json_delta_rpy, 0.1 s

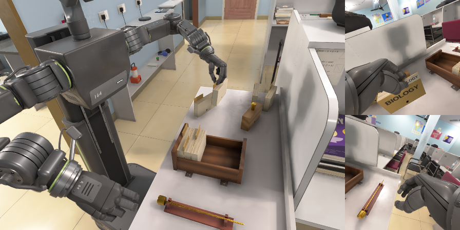R 501 -327 212, 10 41 -91, 99 0 11, 16, tips 13 25 104, 20 54 105, 5 54 105, -8 34 56, -18 33 50. L 459 264 180, 16 -38 -91, -99 -4 -16, 0, tips 13 -35 103, 20 -43 104, 5 -43 104, -8 -33 49, -18 -34 44. Base. Camera 736 -470 598, -46 66 -59, 85 52 -8

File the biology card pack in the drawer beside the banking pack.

{"right": {"position": {"x": 0.3, "y": -0.1, "z": -0.2}}, "left": {"position": {"x": 6.3, "y": -21.4, "z": 0.7}, "rotation": {"roll": 0.6, "pitch": -0.2, "yaw": 1.0}}}
